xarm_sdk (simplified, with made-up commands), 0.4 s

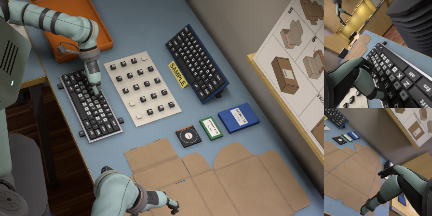R 445 -260 202, 0 0 -100, 100 0 0, 81, tips 13 -10 103, 18 89 104, 3 90 105. L 398 275 22, 1 0 -100, -18 98 0, 14, tips 14 -19 90, 14 -55 92, 5 -36 57. Base. Camera 238 -795 1393, 21 56 -80, 96 -26 7
right.set_servo_cartesian([445.1, -259.5, 202.4, -179.8, 0.0, 90.0])
right.set_gripper_position(850)
right.move_thumb(12.6, -10.3, 103.3)
right.move_index(17.8, 89.0, 104.3)
right.move_middle(3.4, 89.6, 105.3)
left.set_servo_cartesian([397.7, 275.1, 21.6, -179.9, 0.3, -169.8])
left.set_gripper_position(151)
left.move_thumb(14.2, -18.7, 90.5)
left.move_index(14.4, -54.9, 92.2)
left.move_middle(5.3, -36.3, 57.4)
base.move(0.0, 0.0, 0.0)

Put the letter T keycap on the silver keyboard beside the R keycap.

right.set_servo_cartesian([445.3, -259.7, 202.3, -179.7, -0.1, 90.0])
left.set_servo_cartesian([473.0, 307.4, 31.6, -179.9, 0.3, -169.8])
left.set_gripper_position(124)
left.move_thumb(14.2, -22.7, 90.5)
left.move_index(14.4, -56.9, 91.2)
left.move_middle(5.3, -36.3, 61.7)
base.move(0.0, -0.1, 0.0)
